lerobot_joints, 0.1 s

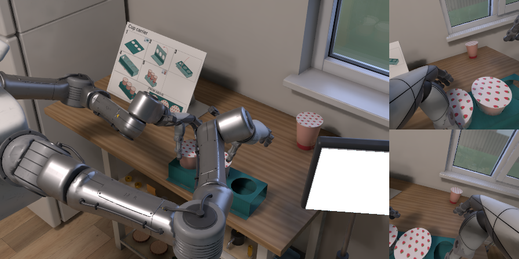R joints 36 83 -36 121 62 -52 66, 634 -363 209, 9 33 -94, 99 -11 5, 104, tips 8 -12 132, 25 110 136, 7 115 134, -11 116 130. L joints 66 12 -70 103 22 -93 111, 601 -180 131, 11 -33 -94, -98 -18 -5, 104, tips 8 13 132, 25 -117 132, 7 -115 134, -11 -115 130. Torso joints 691. Base. Camera -255 -1077 1108, 56 58 -59, 72 -70 0
{"right_j1.pos": 36.5, "right_j2.pos": 83.3, "right_j3.pos": -36.0, "right_j4.pos": 121.2, "right_j5.pos": 62.1, "right_j6.pos": -52.4, "right_j7.pos": 66.4, "right_grip.pos": 100, "right_thumb_x.pos": 8.5, "right_thumb_y.pos": -12.1, "right_thumb_z.pos": 132.2, "right_index_x.pos": 24.9, "right_index_y.pos": 110.1, "right_index_z.pos": 135.5, "right_middle_x.pos": 6.6, "right_middle_y.pos": 114.9, "right_middle_z.pos": 134.3, "right_ring_x.pos": -11.4, "right_ring_y.pos": 115.7, "right_ring_z.pos": 130.3, "left_j1.pos": 65.7, "left_j2.pos": 11.5, "left_j3.pos": -70.1, "left_j4.pos": 102.8, "left_j5.pos": 22.2, "left_j6.pos": -93.1, "left_j7.pos": 110.8, "left_grip.pos": 100, "left_thumb_x.pos": 8.5, "left_thumb_y.pos": 12.6, "left_thumb_z.pos": 131.6, "left_index_x.pos": 24.6, "left_index_y.pos": -117.2, "left_index_z.pos": 131.7, "left_middle_x.pos": 6.9, "left_middle_y.pos": -114.7, "left_middle_z.pos": 133.9, "left_ring_x.pos": -11.5, "left_ring_y.pos": -115.1, "left_ring_z.pos": 129.9, "t1.pos": 690.5, "forward.pos": 0.0, "left.pos": 0.0, "turn_left.pos": 0.0}

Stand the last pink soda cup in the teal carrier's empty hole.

{"right_j1.pos": 36.6, "right_j2.pos": 83.3, "right_j3.pos": -36.0, "right_j4.pos": 121.3, "right_j5.pos": 62.1, "right_j6.pos": -52.5, "right_j7.pos": 66.5, "right_grip.pos": 100, "right_thumb_x.pos": 8.9, "right_thumb_y.pos": -12.2, "right_thumb_z.pos": 132.2, "right_index_x.pos": 25.4, "right_index_y.pos": 114.6, "right_index_z.pos": 133.3, "right_middle_x.pos": 6.6, "right_middle_y.pos": 115.5, "right_middle_z.pos": 133.6, "right_ring_x.pos": -11.3, "right_ring_y.pos": 115.1, "right_ring_z.pos": 129.8, "left_j1.pos": 67.2, "left_j2.pos": 13.4, "left_j3.pos": -67.5, "left_j4.pos": 108.4, "left_j5.pos": 24.9, "left_j6.pos": -97.9, "left_j7.pos": 110.8, "left_grip.pos": 100, "left_thumb_x.pos": 8.5, "left_thumb_y.pos": 13.2, "left_thumb_z.pos": 131.6, "left_index_x.pos": 24.6, "left_index_y.pos": -115.1, "left_index_z.pos": 133.7, "left_middle_x.pos": 6.9, "left_middle_y.pos": -114.8, "left_middle_z.pos": 133.8, "left_ring_x.pos": -11.4, "left_ring_y.pos": -115.2, "left_ring_z.pos": 129.9, "t1.pos": 689.8, "forward.pos": -0.1, "left.pos": 0.0, "turn_left.pos": 0.0}
